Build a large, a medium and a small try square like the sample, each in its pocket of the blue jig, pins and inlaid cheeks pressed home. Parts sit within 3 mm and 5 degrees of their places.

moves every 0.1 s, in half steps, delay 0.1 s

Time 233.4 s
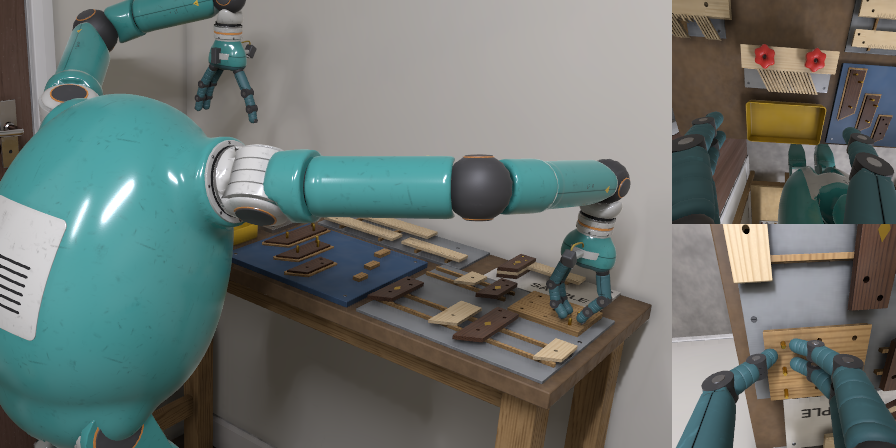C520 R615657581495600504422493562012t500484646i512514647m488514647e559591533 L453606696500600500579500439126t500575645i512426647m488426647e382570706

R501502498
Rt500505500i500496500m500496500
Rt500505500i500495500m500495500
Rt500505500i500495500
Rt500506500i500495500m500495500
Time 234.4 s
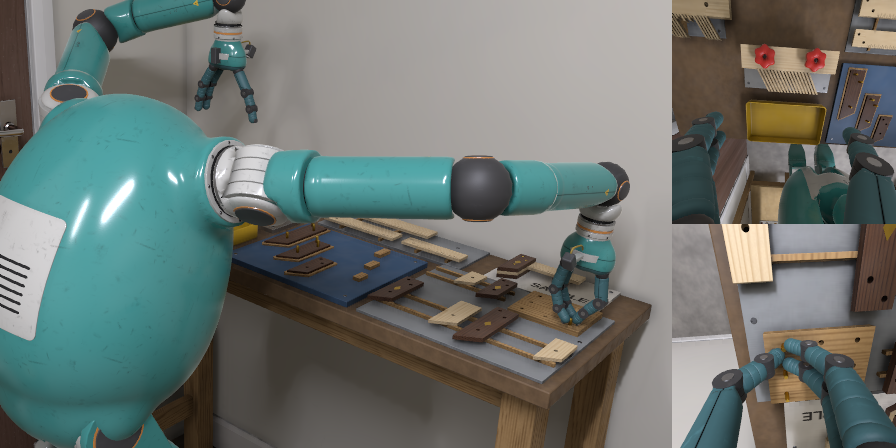C520 R615658581495600504422493562000t500492646i512508648m488505647e559591533 L453606696500600500579500439126t500575645i512426647m488426647e382570706

Ri500494498m500497499
Rm500499500
Rt500502499i500495498m500500501
hold
R500498500
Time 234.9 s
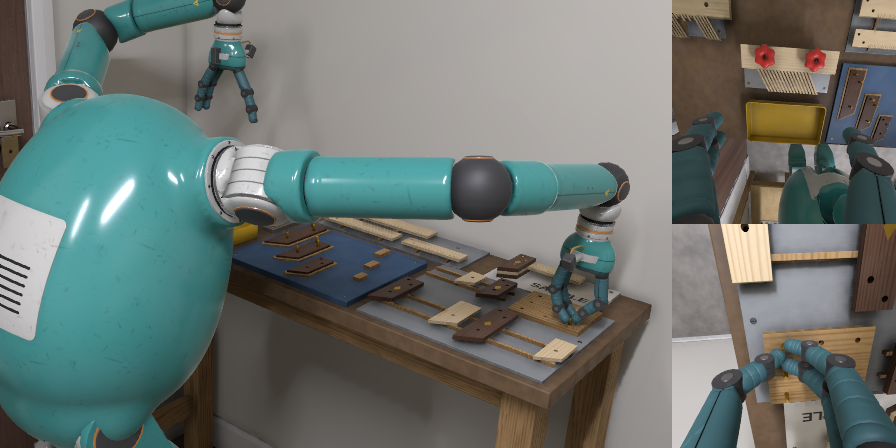C520 R615658581495600504422493562000t500493645i512508647m488505646e559591533 L453606696500600500579500439126t500575645i512426647m488426647e382570706

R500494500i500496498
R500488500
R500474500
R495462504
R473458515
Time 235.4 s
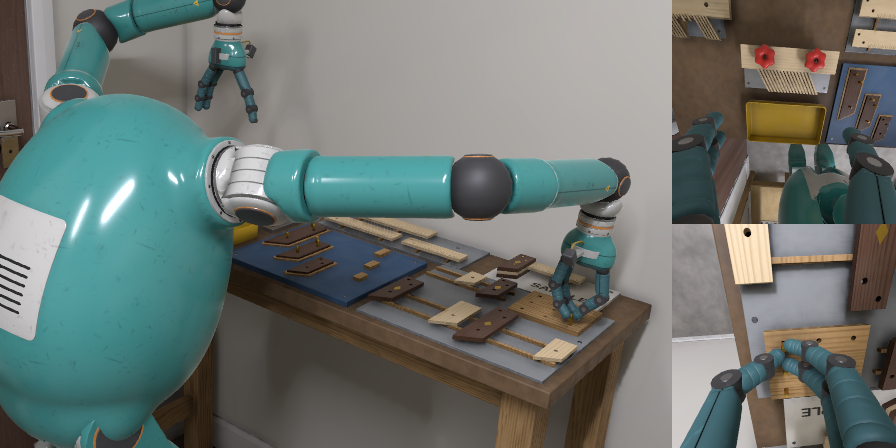C520 R615655581495600504422493562000t500493645i512508647m488505646e559590533 L453606696500600500579500439126t500575645i512426647m488426647e382570706

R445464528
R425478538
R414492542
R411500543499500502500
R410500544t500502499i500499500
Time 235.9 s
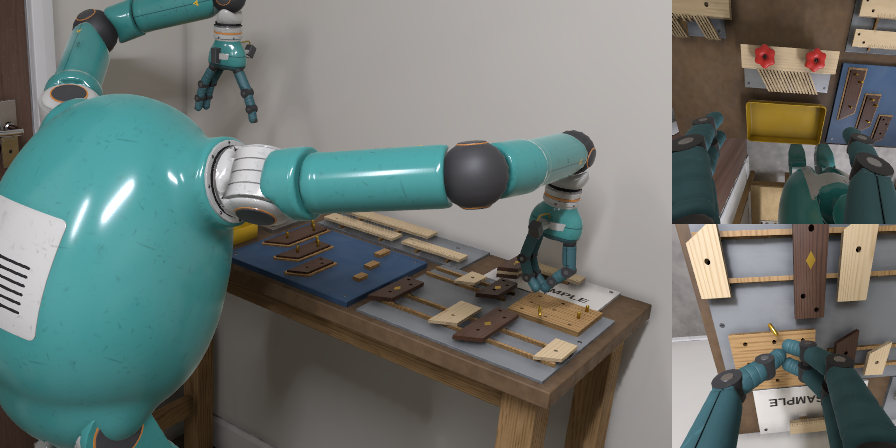C520 R599647589495600504422493562000t500494645i512506645m488505646e556585527 L453606696500600500579500439126t500575645i512426647m488426647e382570706

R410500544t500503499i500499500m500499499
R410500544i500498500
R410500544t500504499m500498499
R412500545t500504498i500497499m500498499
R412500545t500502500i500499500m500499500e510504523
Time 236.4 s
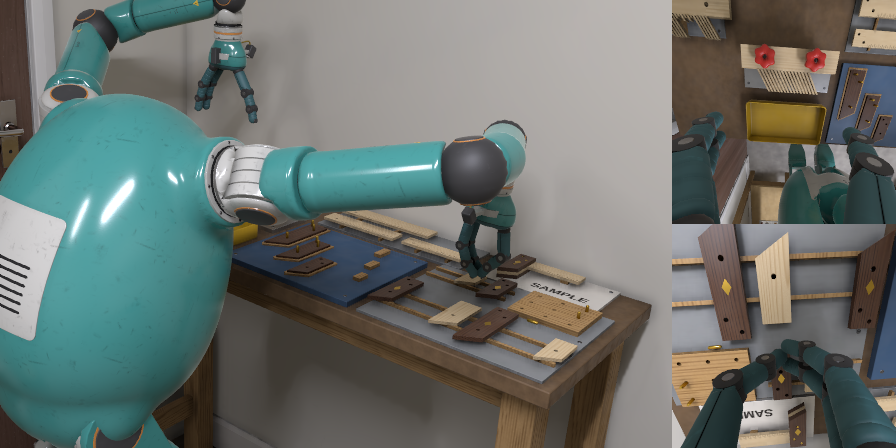C520 R574647601495600504422494562000t500495644i512505646m488505646e556583527 L453606696500600500579500439126t500575645i512426647m488426647e383570706

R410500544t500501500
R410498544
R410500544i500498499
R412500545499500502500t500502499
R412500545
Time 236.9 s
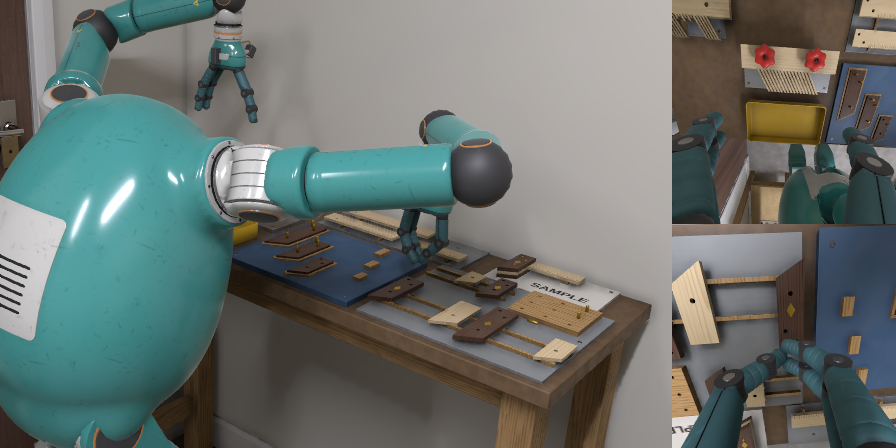C520 R549647613494600504422493562000t500495645i512505646m488505646e560587536 L453606696500600500579500439126t500575645i512426647m488426647e383570706

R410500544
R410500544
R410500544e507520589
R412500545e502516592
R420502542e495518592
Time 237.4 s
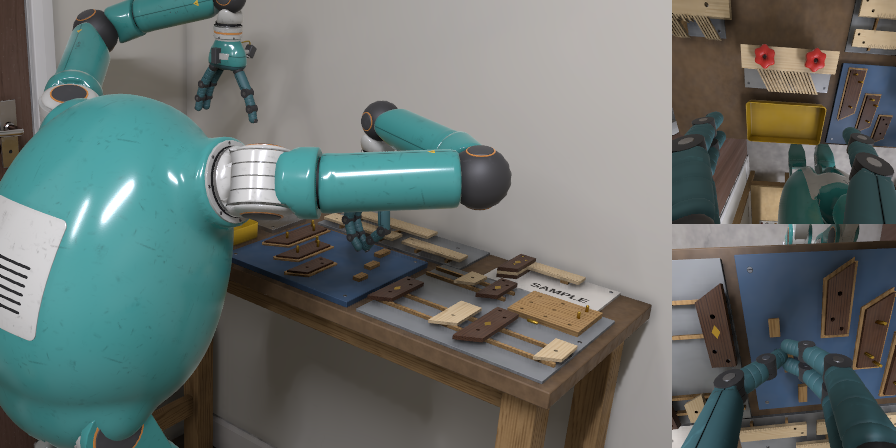C520 R523647625494600503422493562000t500495645i512505646m488505646e564594558 L453606696499600500579500439126t500575645i512426647m488426647e383570706

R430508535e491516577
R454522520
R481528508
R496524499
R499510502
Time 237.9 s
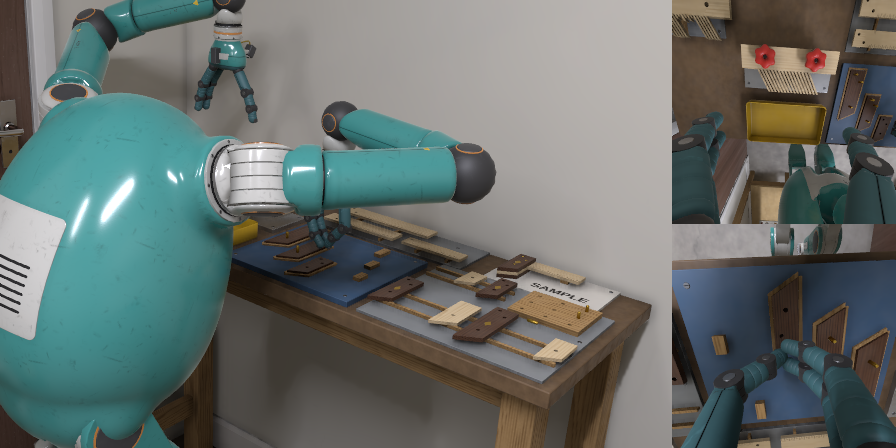C520 R508652632494600503422494562000t500495645i512505646m488505646e562600575 L453606696499600500579500439126t500575645i512426647m488426647e382570706

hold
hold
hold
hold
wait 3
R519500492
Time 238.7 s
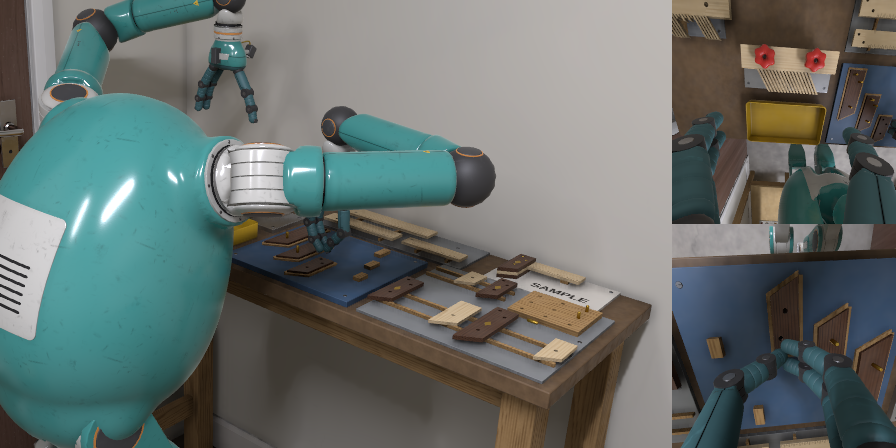C520 R508652633493600503422493562000t500495645i512505646m488505646e562600575 L453606696500600500579500439126t500575645i512426647m488426647e382570706

R541500483
R564498473
R581498467
R589498463t500500499i500499500m500500499
R592498463t500496500i500503500m500503500
